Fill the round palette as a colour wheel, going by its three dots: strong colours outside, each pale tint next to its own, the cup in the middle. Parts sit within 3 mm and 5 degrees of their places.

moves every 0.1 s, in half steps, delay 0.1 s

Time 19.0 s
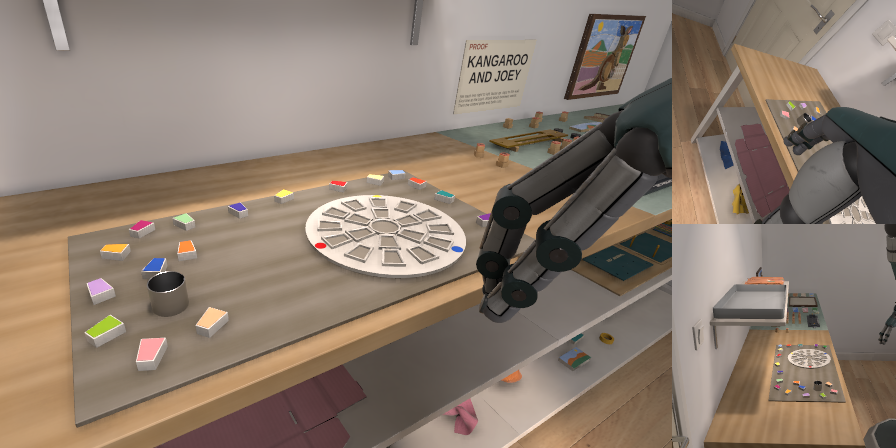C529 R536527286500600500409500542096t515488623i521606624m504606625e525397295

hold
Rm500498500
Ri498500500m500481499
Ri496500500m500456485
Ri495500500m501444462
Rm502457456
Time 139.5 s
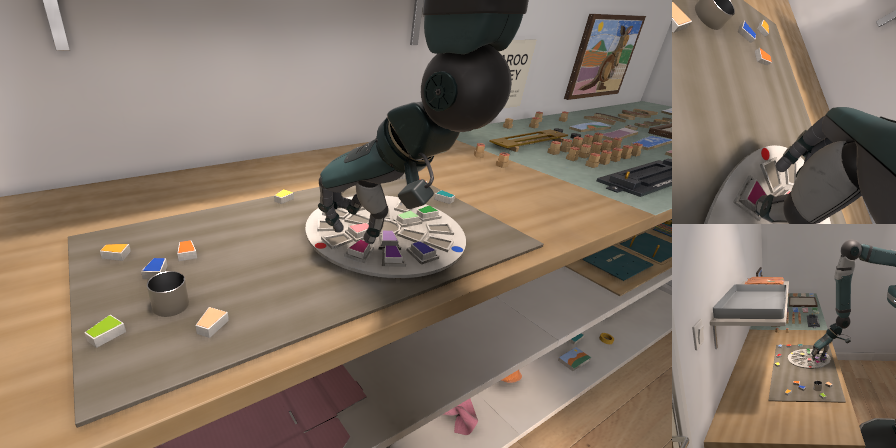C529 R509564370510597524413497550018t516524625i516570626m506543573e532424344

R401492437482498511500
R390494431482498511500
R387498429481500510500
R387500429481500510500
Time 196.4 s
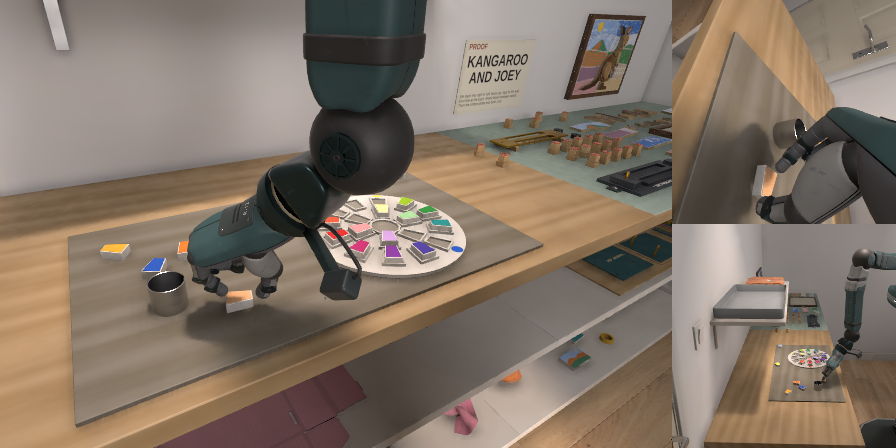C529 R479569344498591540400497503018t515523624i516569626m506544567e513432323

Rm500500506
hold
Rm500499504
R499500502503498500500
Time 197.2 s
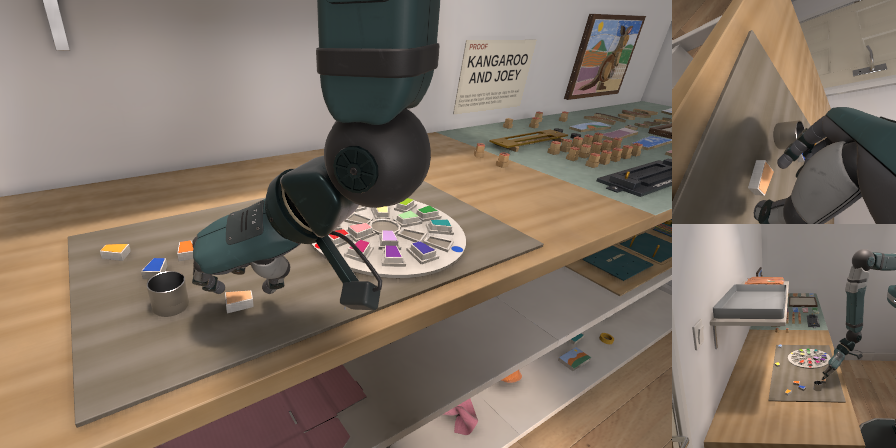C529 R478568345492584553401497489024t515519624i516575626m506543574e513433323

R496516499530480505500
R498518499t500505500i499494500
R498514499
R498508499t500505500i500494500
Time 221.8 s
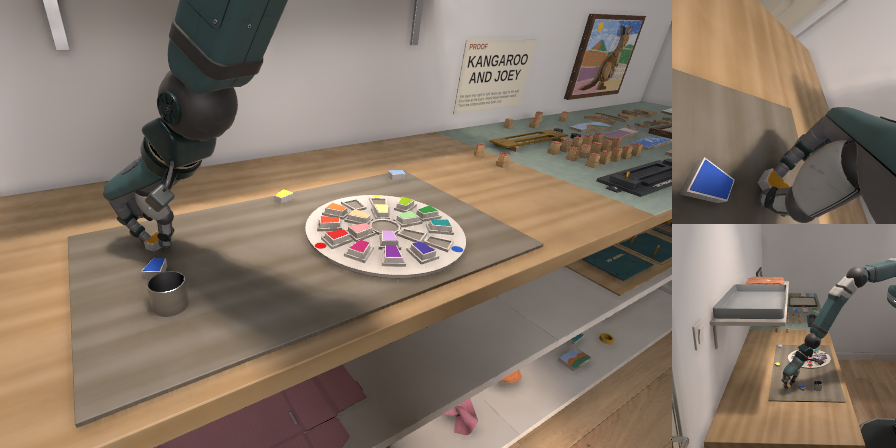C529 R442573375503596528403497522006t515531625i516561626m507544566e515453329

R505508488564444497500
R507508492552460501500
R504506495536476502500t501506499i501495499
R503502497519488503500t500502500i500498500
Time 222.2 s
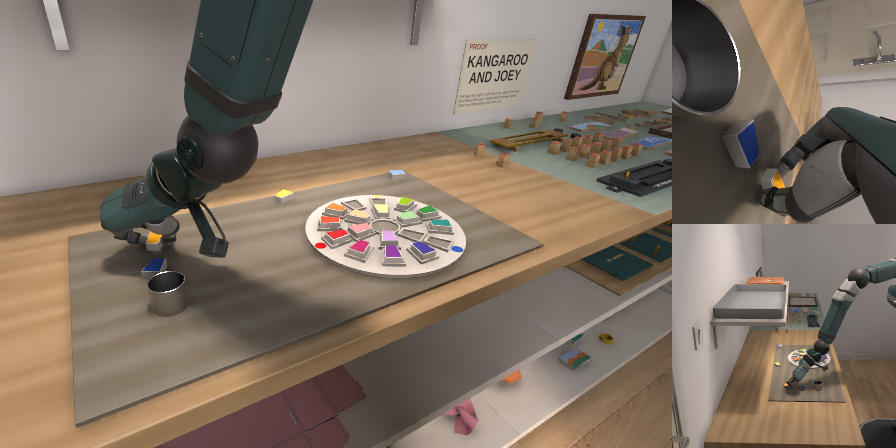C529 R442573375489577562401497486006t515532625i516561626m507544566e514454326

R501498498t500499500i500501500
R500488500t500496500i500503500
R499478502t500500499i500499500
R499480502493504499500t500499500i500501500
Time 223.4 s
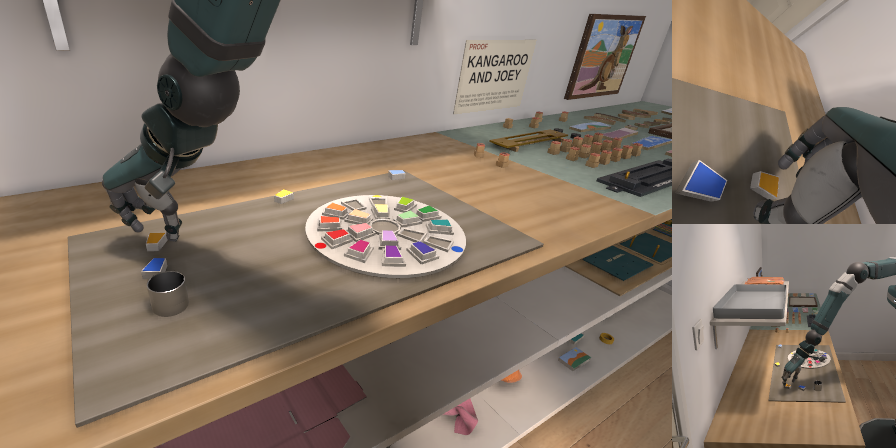C529 R443569375503598518407496535024t515519625i515574625m507543573e515448329

R509496505453572530500
R513498503459572538500
R514500502461570545500
R514502499465566552500
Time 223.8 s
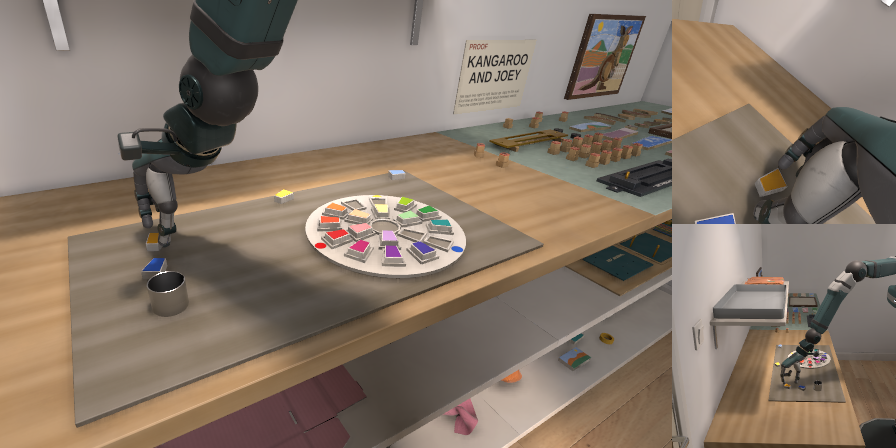C529 R444568374480597488438497578024t515519625i515574625m507544574e516447331

R515504498470558556500
R515506498477546554500
R513506498484536549500
R507506498490522539500
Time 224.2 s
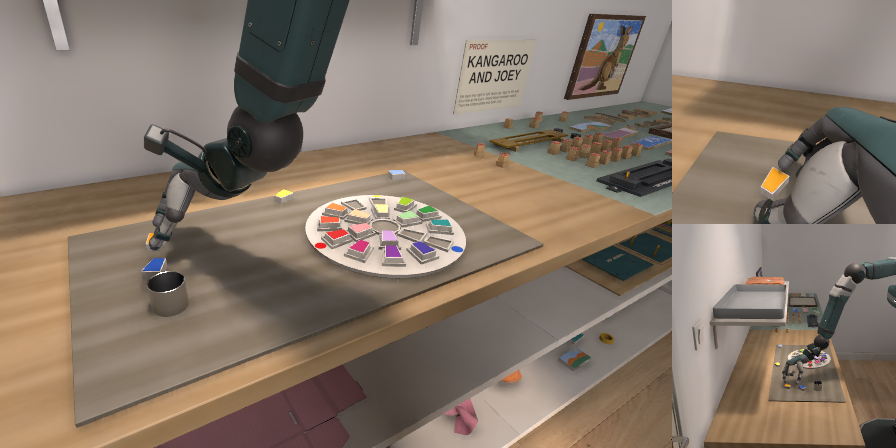C529 R445568374440578485473497596024t515519625i515574625m507544574e517449332

R504506498495514524500
R501502498498506511500
R501500498499502504500
R500500500
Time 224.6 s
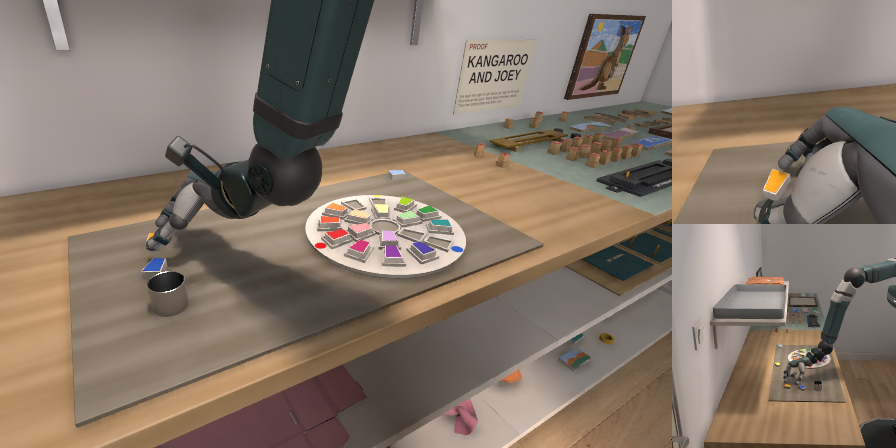C529 R445568373427567488482498598024t515519625i515574625m507544574e518454332

hold
R497500503
R490504512
R483510520502502501500
R486516517
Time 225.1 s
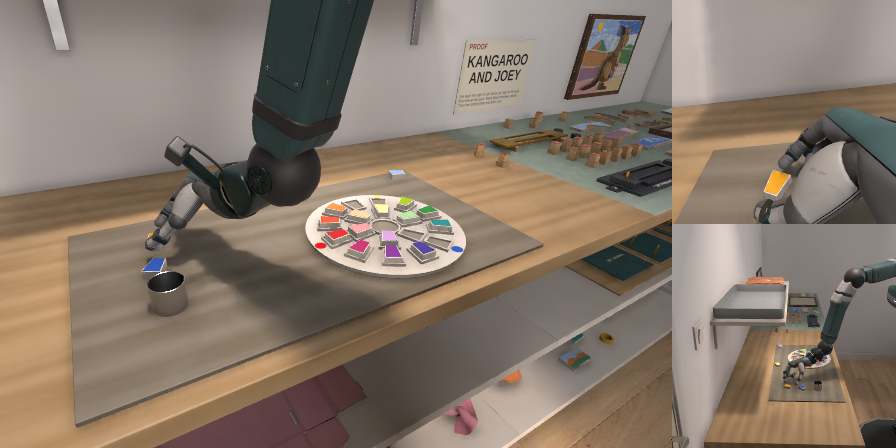C529 R444568374427567488482497598024t515519625i515574625m507544574e518455332

R495518506t500506500i500495500
R500514500500500500500
R500508500t500506500i500495500
R502504501t500505500i500495500
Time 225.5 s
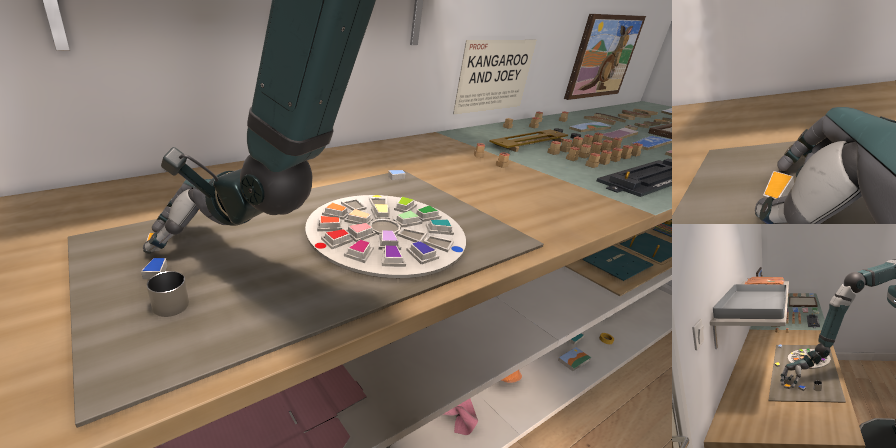C529 R442572376426567489483497598019t515523625i515571625m507544574e518460332

R502504501t500505500i500495500
Rt500501500i500499500
R500500500500500497500t500505499i501496499m500500499
R497498500503492484500t500505498i501495498m500500497
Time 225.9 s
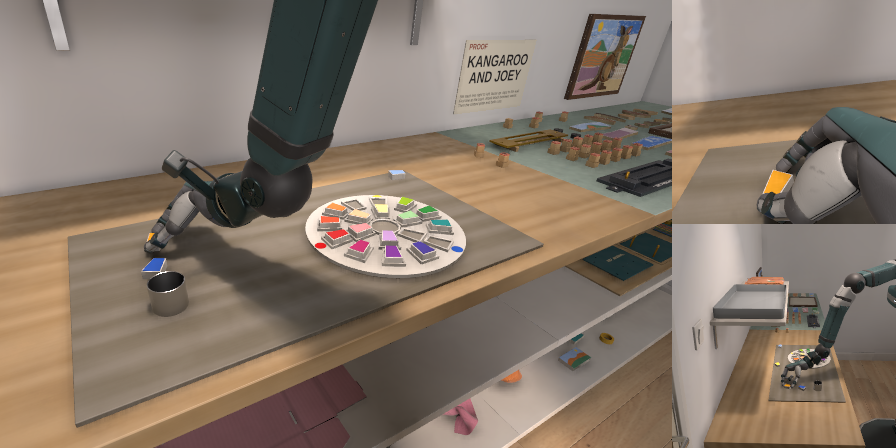C529 R442572376426567489483497598015t515526625i515568626m507544574e518461332

R494496500506482468500t500507498i501493498
R492494501515468449500m500500497
R489494501524452439500i501494499m500500497
R489494501528442440500m500500497
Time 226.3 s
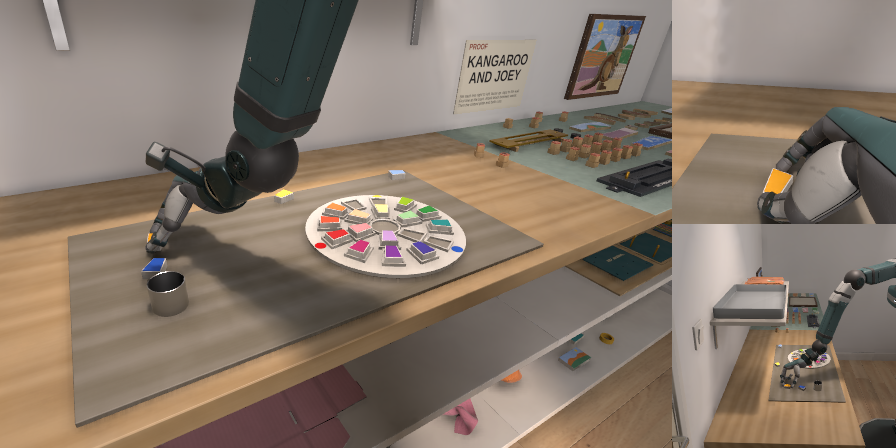C529 R442572376444581485470497595014t515527624i515568625m507544571e518456332

R490496499532438445500
R491498498535434454500i500494499m500500497
R492500493537432461500
R495502490540432469500
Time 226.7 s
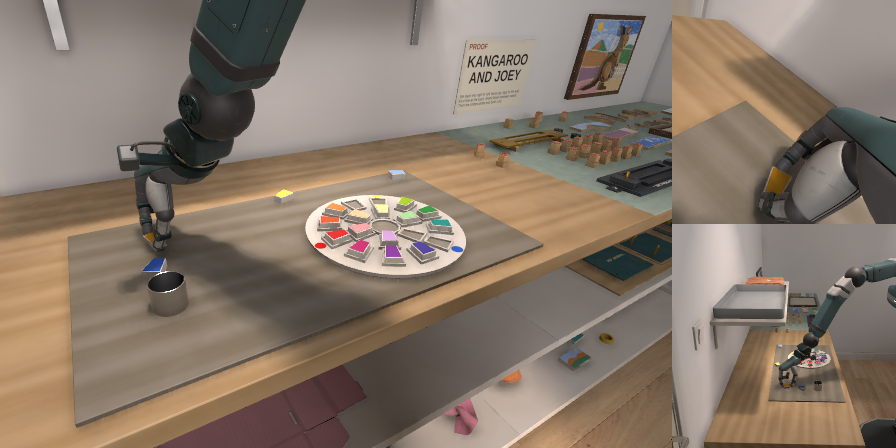C529 R441572377486599492431496572014t515527624i515568625m507544568e517453331

R497504492544434474500
R499504492537448482500
R501502493525466490500
R501488496512482495500
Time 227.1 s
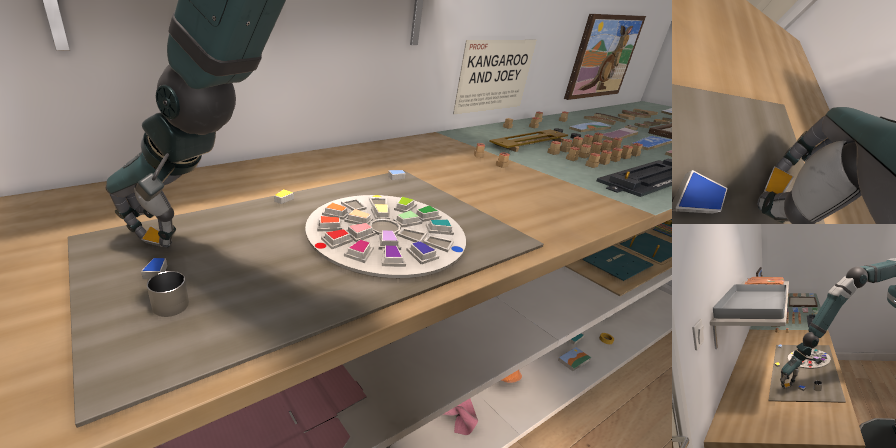C529 R441572376503598518406497534014t515527624i515568625m507544566e515453329

R501472498
R509464505500502500500
R522468511497506500500
R544476522496512502500
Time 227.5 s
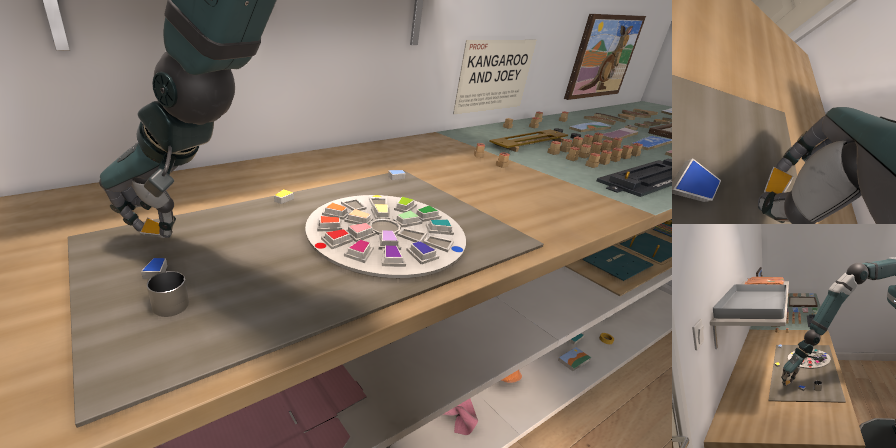C529 R442568376504597524404497527014t515527624i515568625m507544566e515448329

R568480535495518503500
R593484546492526503500
R610486553490532502500
R620490557489534504500
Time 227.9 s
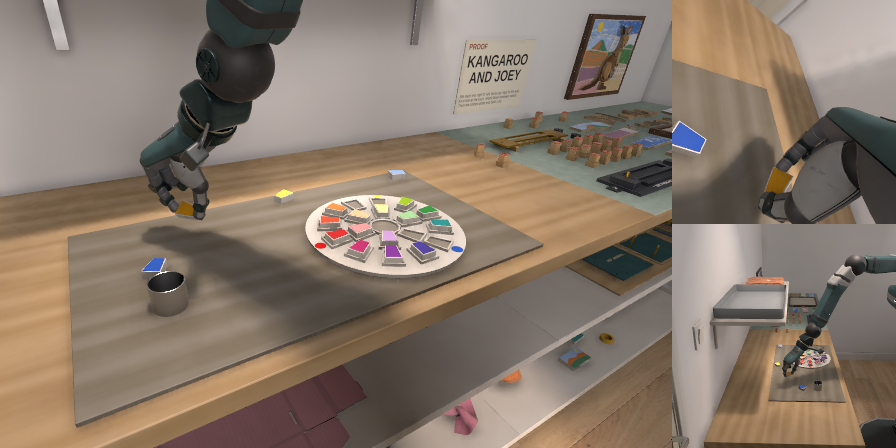C529 R455563382505598520408497539014t515527624i515568625m507544566e519438334

R623494559490536505500
R625496561492536506500
R625498561492538506500
R623502559492538506500
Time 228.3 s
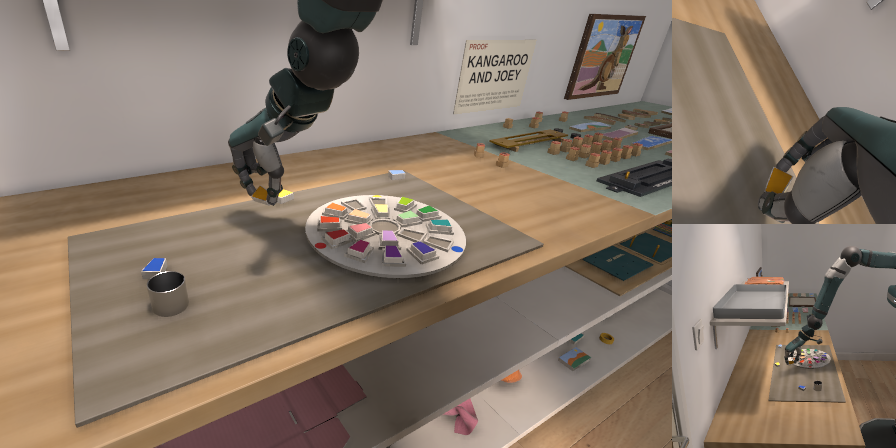C529 R480562393505599512421497561014t515527624i515568625m507544566e529431344

R619504558493536505500
R606508552495532503500
R588510542496526505500
R561518527497518503500
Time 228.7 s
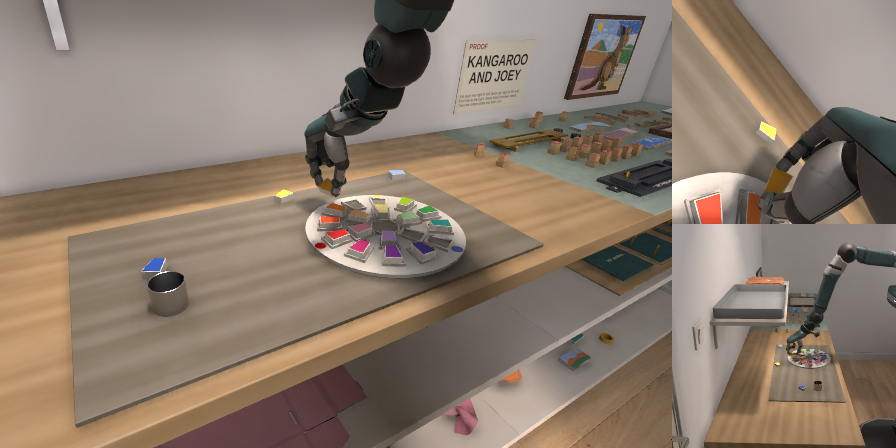C529 R503562404503600505439497580014t515527624i515568625m507544566e541429352

R538522517499512502500
R518516510
hold
R503500503
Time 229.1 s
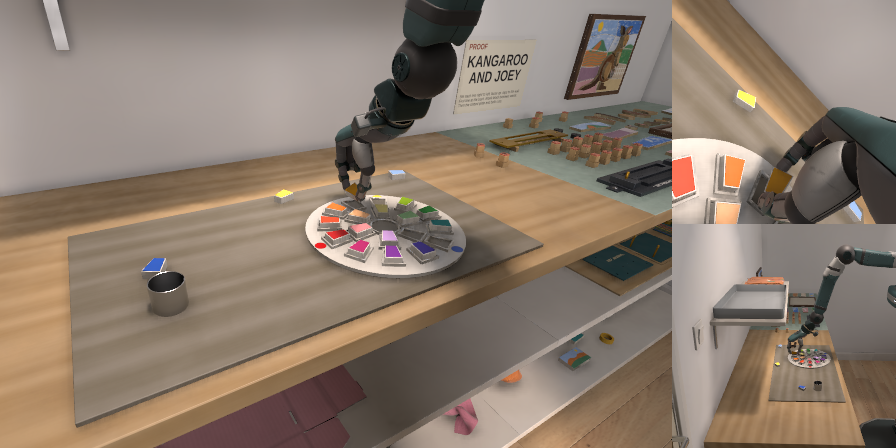C529 R512566408501600504447498585014t515527624i515568625m507544566e545432356

hold
hold
hold
R495506496501496498500
R490512494503492497500
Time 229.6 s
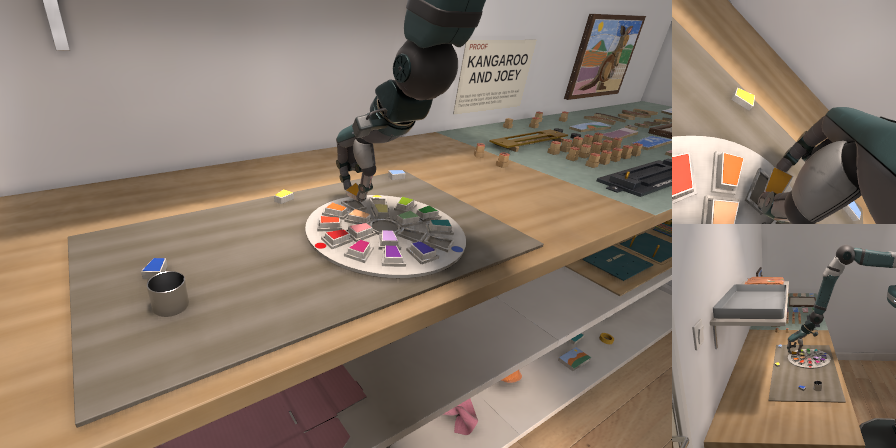C529 R513566409502600504447498585014t515527624i515568625m507544566e546432356

R491516495
R496514499
R500512500
R500508500
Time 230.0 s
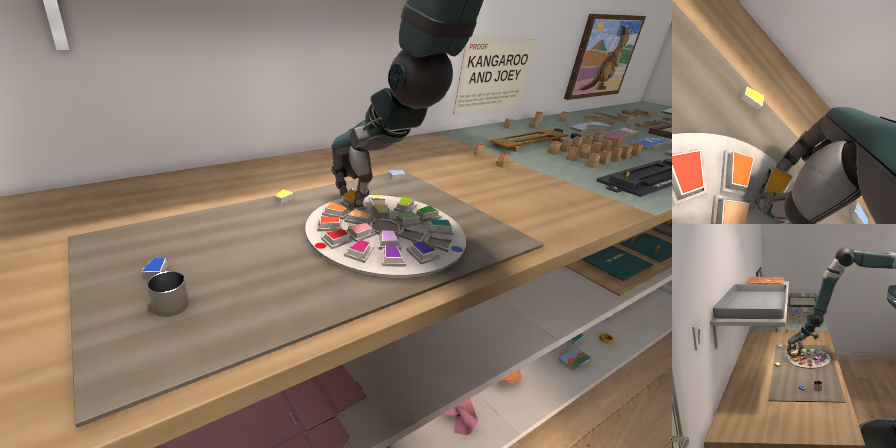C529 R511569408503600505444497583014t515527624i515568625m507544566e545435356

R502508501
R503506503t500505499i501495499
Rt500502500i500499500
Rt500499500i500501500
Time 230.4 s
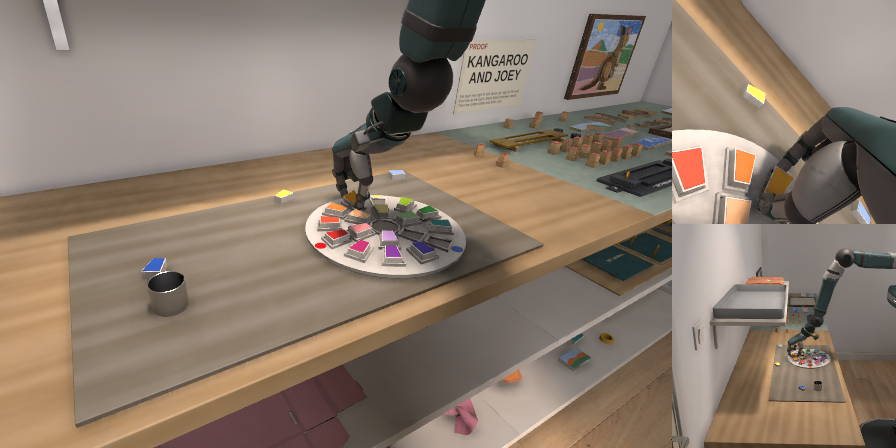C529 R511570408503600505445497583014t515526624i515567625m507544566e545436356

Rt500497500i500504500
R502500501t500496500i500505500
hold
Rt500497500i500502500m500500502
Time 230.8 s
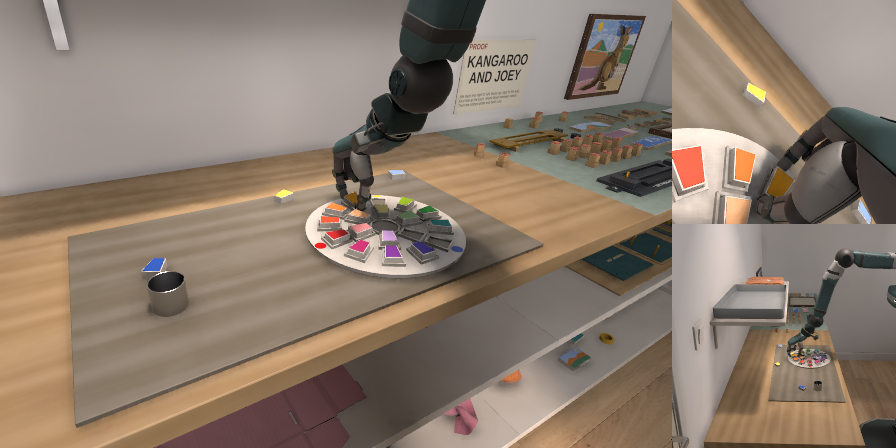C529 R512570408503600505445497583019t515523625i515571625m507544566e545436356

Rm500500505
Rm500500506
Rm499500505
hold
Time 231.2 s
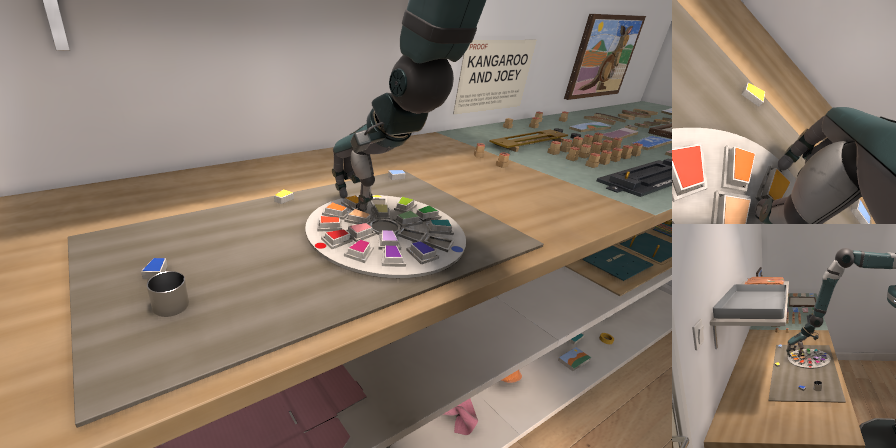C529 R512570408503600505445497583022t514521624i515573625m507544571e545436356

Rm500500502
hold
R500498500m500500501
R500488500
R498476499
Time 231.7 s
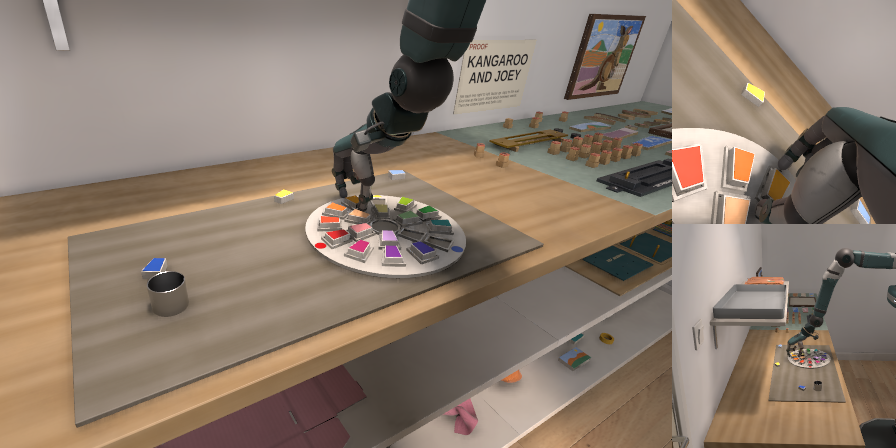C529 R512570408503600505445497583023t514521624i515573625m506544574e545436356

R492470493497502503500
R482472484495504506500
R462476470494508510500
R444480451491512516500
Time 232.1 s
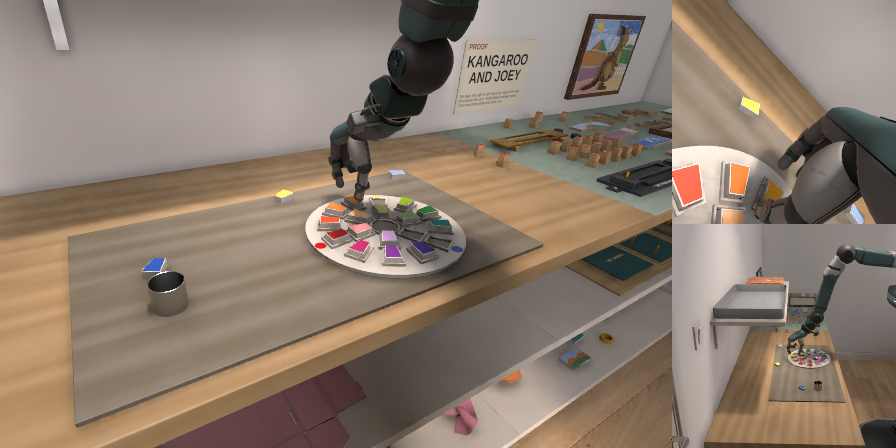C529 R509564406500600503447497584023t514521624i515573625m506544574e544431355

R425484437487516524500
R410488424484518528500
R402490418484518531500
R402492415484518534500
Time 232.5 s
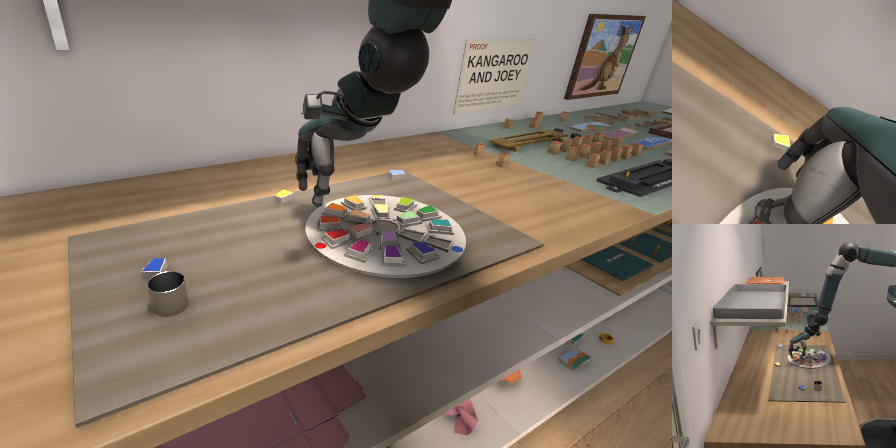C529 R492561392483598495457497590023t514521624i515573625m506544574e536427349

R400496413486518538500
R400500413486516541500
R402506415486514544500
R403508416486512546500
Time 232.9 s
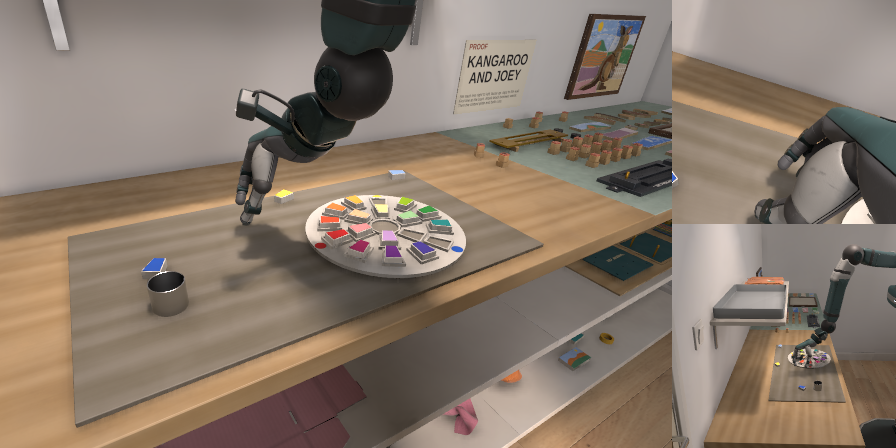C529 R471560375456589488469497595023t515521624i515573625m506544574e525430339

R417512425488510545500
R435514441490506539500
R455520458492504527500
R473524474494502519500
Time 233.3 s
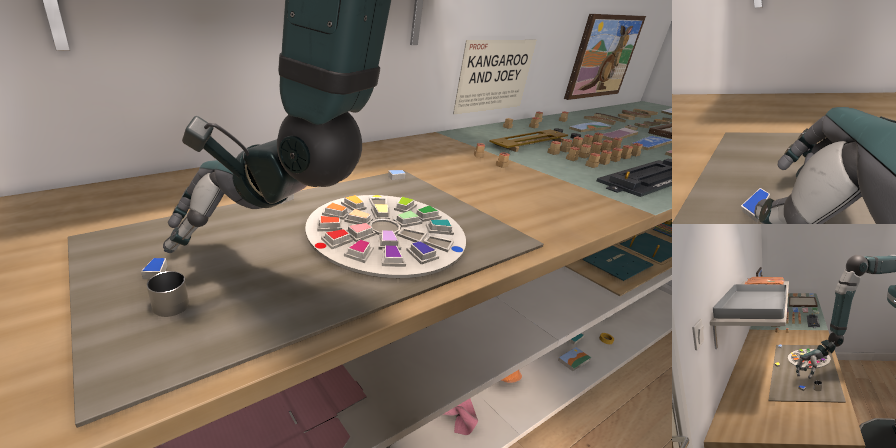C529 R454562361431571485476497597023t515520624i515573625m506544574e517440331

R488516487
hold
hold
R500500500
R497500503
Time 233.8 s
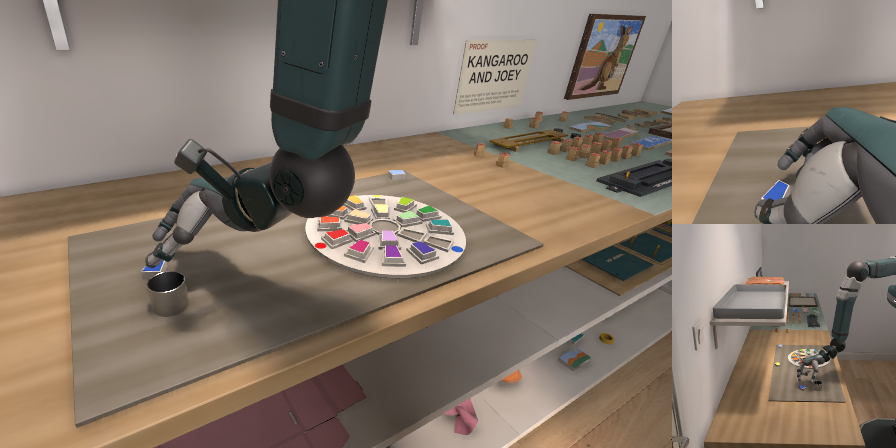C529 R451564358427567484477497597023t515520624i515573625m506544574e515446328

R489504509
R484510515
R487522512
R495532506
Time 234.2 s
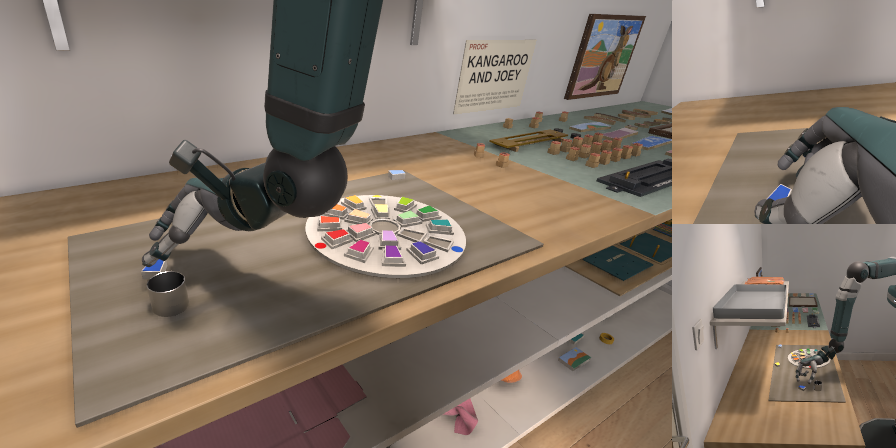C529 R449565360427567485477497597023t515520624i515573625m506544574e515448329

R500532503
R503526500t500506500i500496500
R503516500
R500508500i500496500
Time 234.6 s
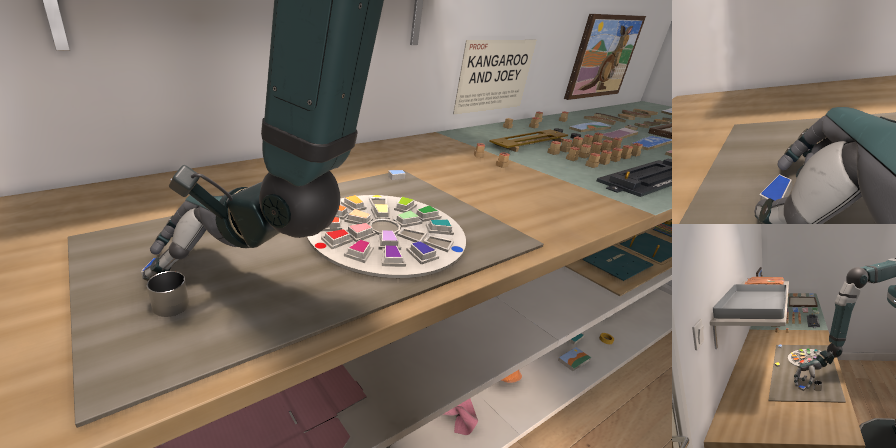C529 R449571360427567485477497597022t515521625i515573625m506543574e515454329

Rt500505500i500496500
Rt500501500i500499500
Rt501504499i501496499m500500499
R503502503t501504499i501495499m500500497
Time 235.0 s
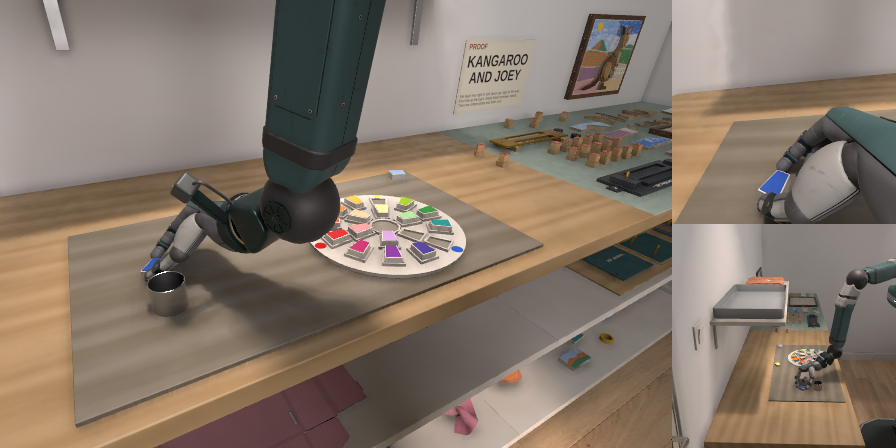C529 R449572360427567485477497597016t515526625i515570625m506544574e515455328

R508502509500502500500t500506499i500494499
R512500516501504498500m500500497
R507498514503496487500m500500497
R499496507508484470500m500500497
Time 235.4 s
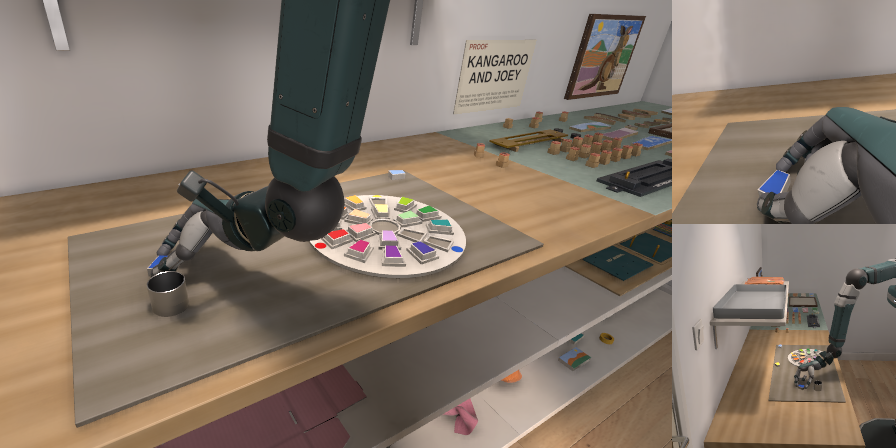C529 R450573362428568486478497597014t515527625i515569625m506544571e516455329

R490494502518466449500i501495499m500500497
R489494501528448434500
R487494499535436435500
R489496498540428442500
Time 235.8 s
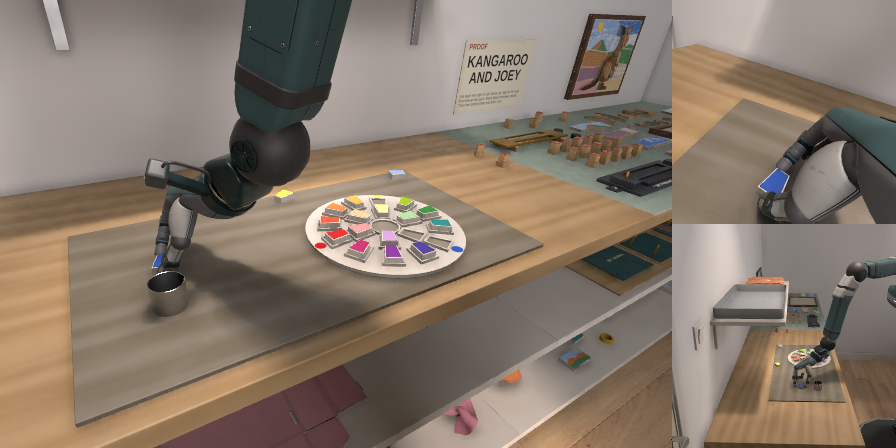C529 R450572363463591483451496587014t515527625i515569625m506544567e515447329

R491498495543424453500
R494500492547424461500
R495500490552422471500
R496502489555422476500
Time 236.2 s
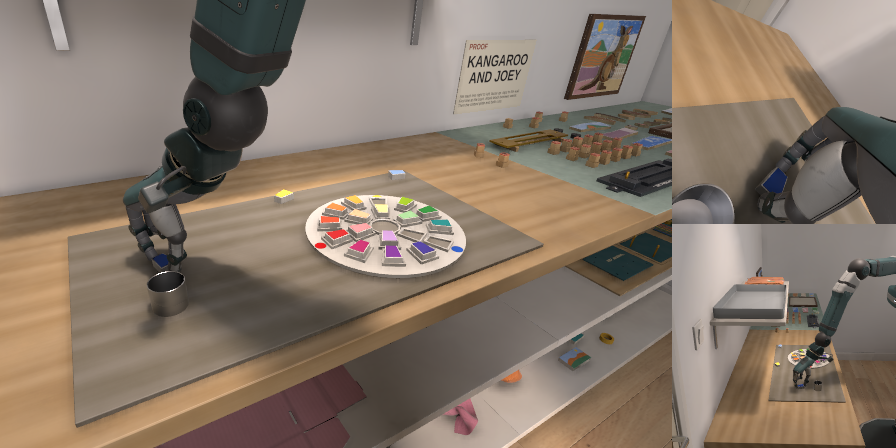C529 R449572363499600506412496547014t515527625i516569625m506544567e514444327

R499506489561426484500
R502506489563432491500
R505506491552450498500
R504506493538468502500t500504499i500496499m500500499
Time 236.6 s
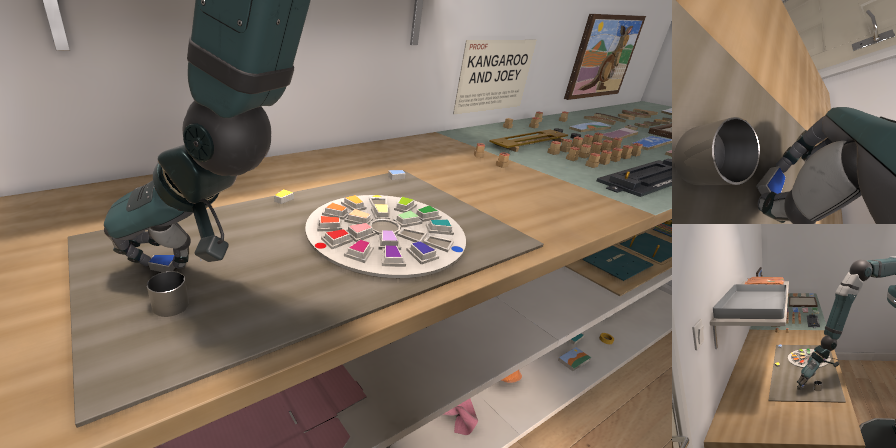C529 R449572362496588547400497496014t515527625i515569625m506544567e512445324

R503504497521484503500t500501500i500499500m500500499
R501498498507494501500t500499500i500501500m500500501
R500488500t500497500i500503500m500500501
R502476501t500499500i500501500
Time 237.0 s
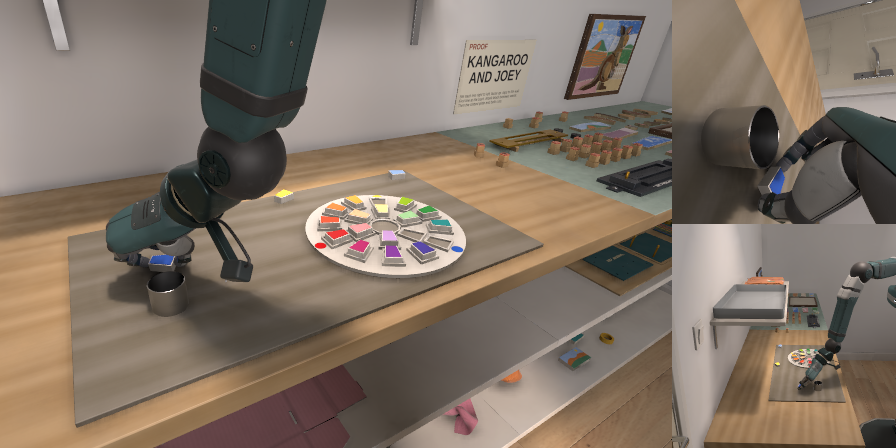C529 R449572362489581557401497485015t514526625i515570625m506544567e512446323

R510474504493508499500t500498500i500502500
R517480504486512498500t500494500i500503500m500500502
R513488503489510498500t501494500m500500504
R506496502m500500505
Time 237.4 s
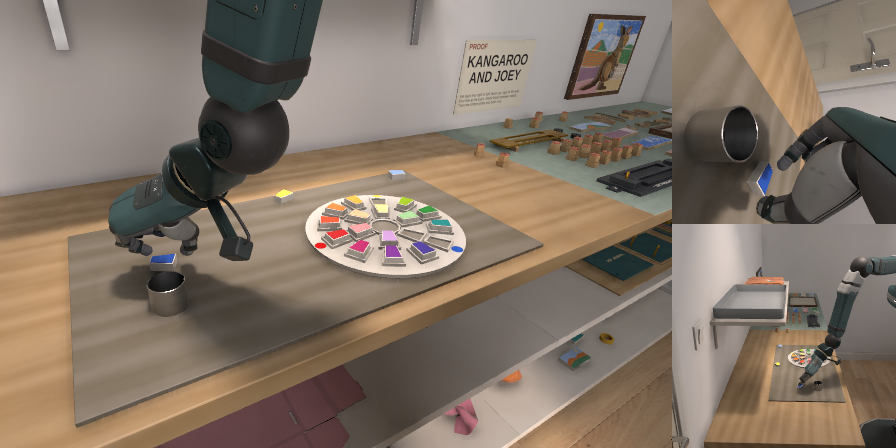C529 R452568362493584553400497491021t514522625i515573625m506544568e512441324

Rm500500504
Rm500500503
R499500502502498501500
R489506501510492501500
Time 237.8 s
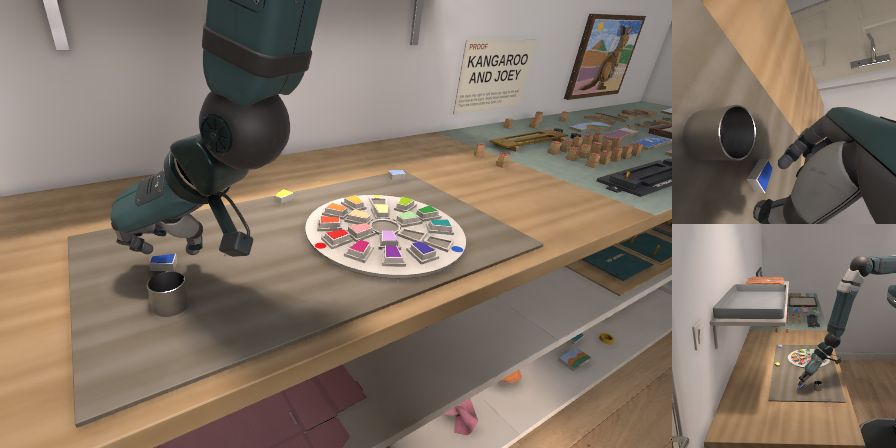C529 R452568362493585552400497492024t515519625i515574625m506543573e513440324

R480512501517486502500
R483516501514490502500
R492518501t500506500i500496500
R500514500
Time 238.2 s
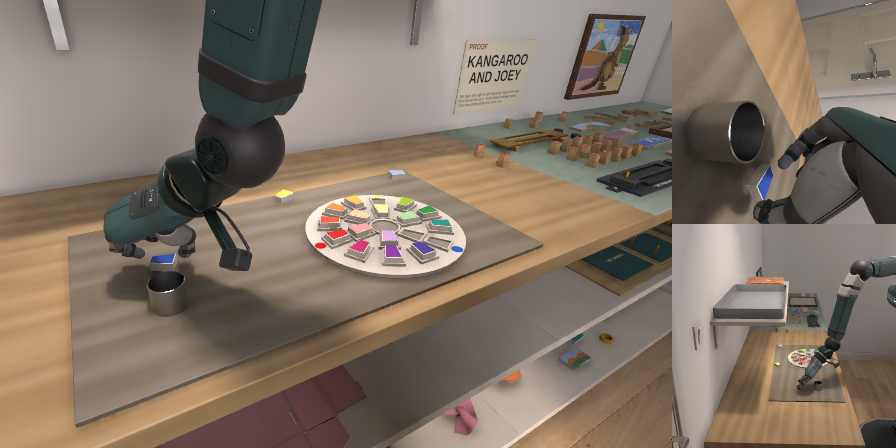C529 R449570363489580559401497484024t515519625i515574625m506543574e512444324

R501510498500500500500t500506500i500496500
Rt500505500i500496500
Rt500505500i500496500
R500500500t500505500i500496500
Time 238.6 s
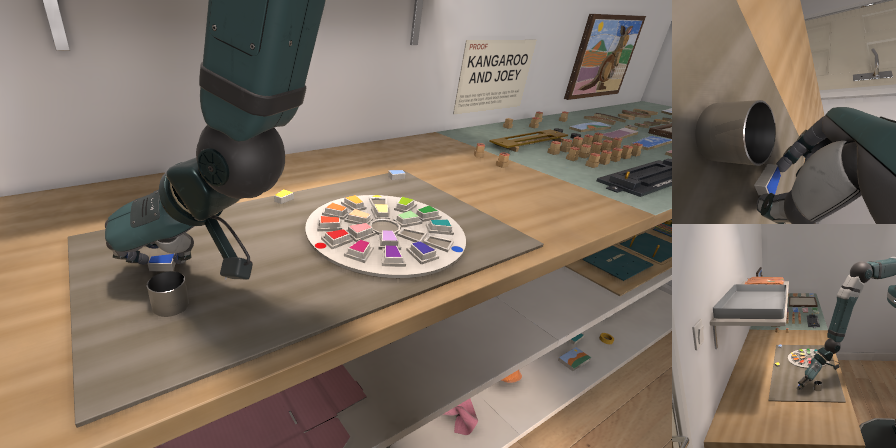C529 R449572363489580559401497484015t515526625i515569625m506543574e512447324

Rt500502499i500498499
Rt500505499i500495499m500500498
Rm500500497
Rt501506499i501494499m500500497
R500496500m500500497
R500484500m500500497
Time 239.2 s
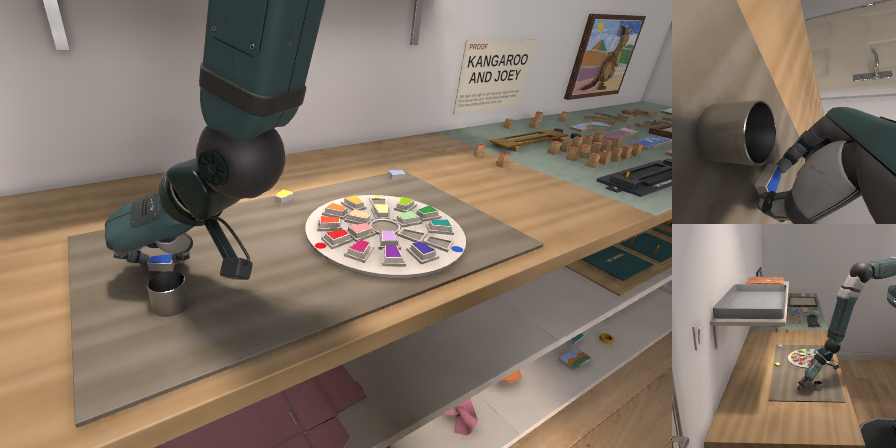C529 R449572363489580559401497484013t515527625i515569625m506543571e512447324

R502470501t500506499m500500497
R511466502500502500500
R524470505500504500500m500501498
R547478509499506502500
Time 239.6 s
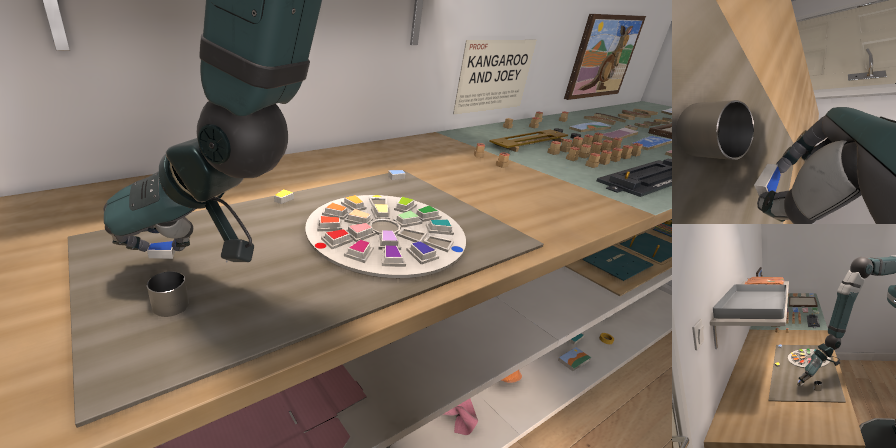C529 R450566363489580559401497485013t515528625i516568625m506544568e512441324

R569482515497510500500
R596486520497514500500
R618488523497518500500
R634490526497522500500
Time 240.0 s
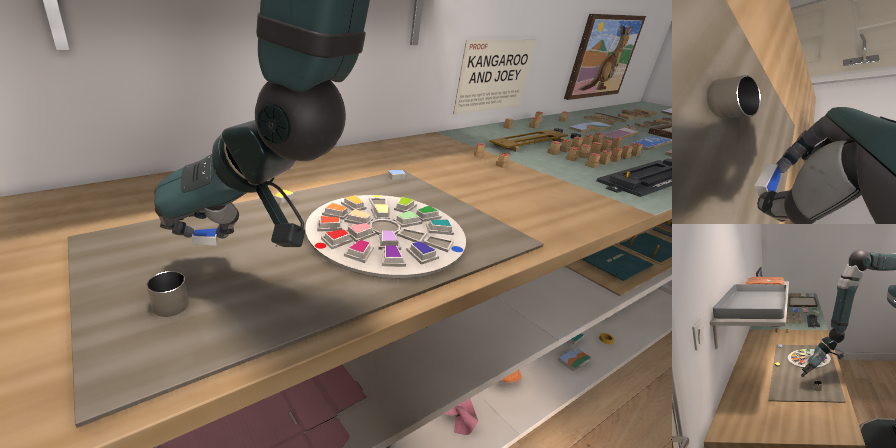C529 R467563366493581559400497493014t515528625i516568625m506545567e515434328

R640492529496526502500
R643496531496528502500
R643496531499530502500
R645500531499530502500
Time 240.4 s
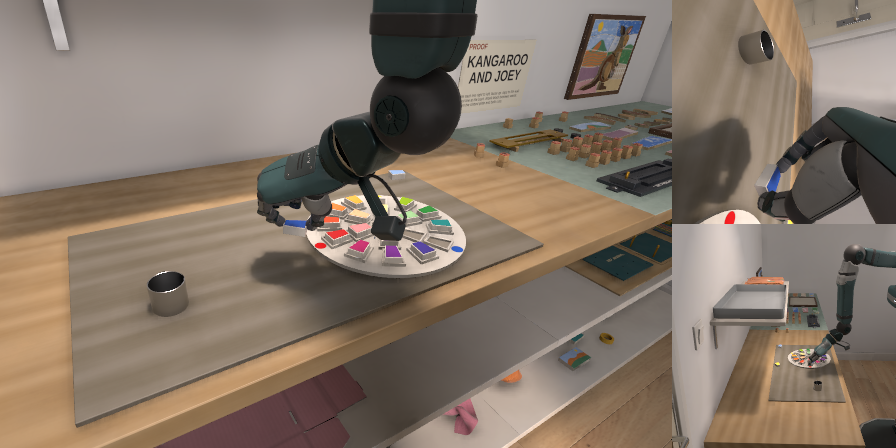C529 R495561371503582557401495512014t515528625i516568625m506545567e524429337

R643502531497532500500
R638504530497534500500
R631506529499534502500
R612510523499528502500
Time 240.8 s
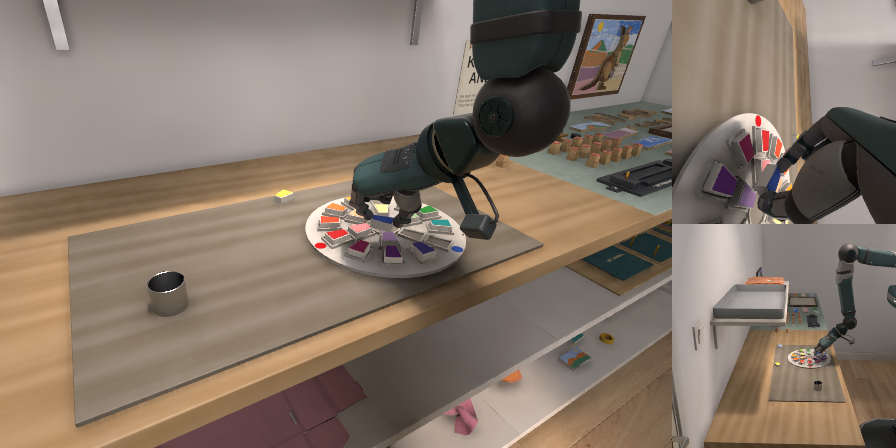C529 R524561376514584553406494534014t515528625i516568625m506545567e536429349

R589512519500524500500
R562516514500516500500
R539520510500510500500
R519514506
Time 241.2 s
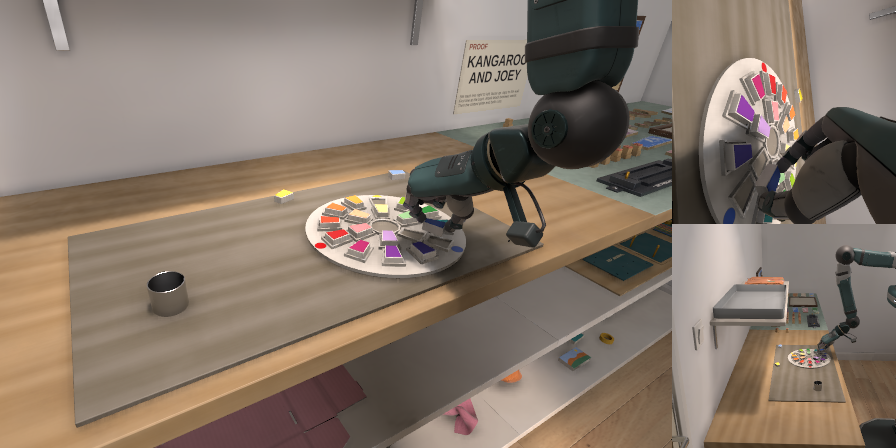C529 R540564379521584550413494548014t515528625i516568625m506545567e547433357

R507506504500502500500
hold
hold
R502506501
R504512501
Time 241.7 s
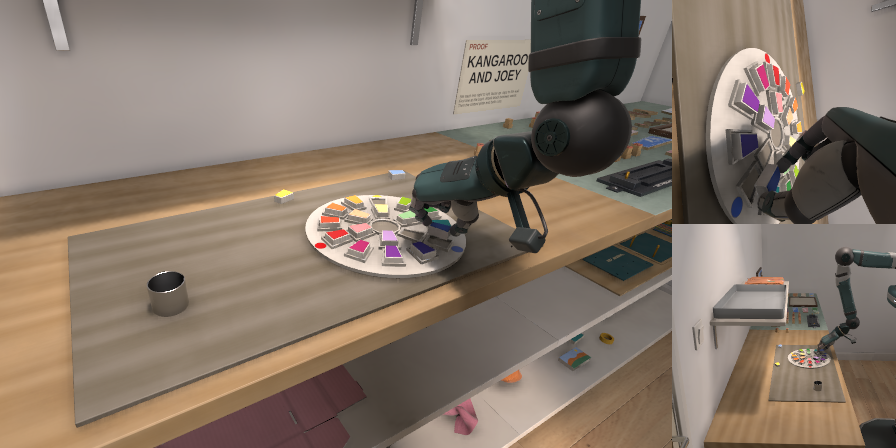C529 R542566379522584549413494550014t515528625i516568625m506545567e549435358

R503514500
R502514501500500500500
R500512500
R500508500t501504499i500496499
